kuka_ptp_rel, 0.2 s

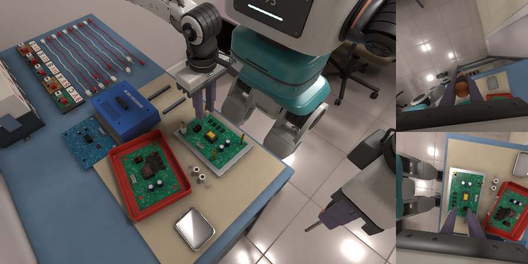R joints 101 16 -94 112 99 -85 5, 341 -9 120, 0 0 -100, 100 0 0, 30. L joints 142 64 -125 103 113 -99 114, 406 362 253, 0 0 -100, 98 -18 0, 29. Torso joints 323. Base. Camera 615 302 614, -35 -45 -82, -74 67 -5

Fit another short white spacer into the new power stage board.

R: PTP_REL {A1 -1.12, A2 -6.05, A3 0.10, A4 -11.27, A5 -0.25, A6 -0.83, A7 -5.11}
L: GRIP(0.1)
